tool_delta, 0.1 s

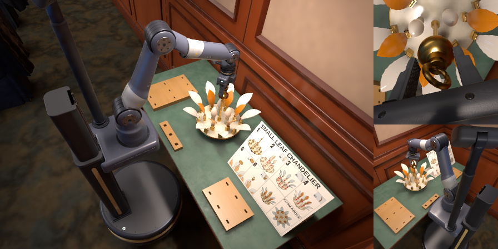R 196 835 898, 1 100 1, 52 -1 86, 48. Base. Camera 1096, 1 78 63, 100 -1 0

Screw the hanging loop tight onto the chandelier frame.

R500500500500501451500 B500500500
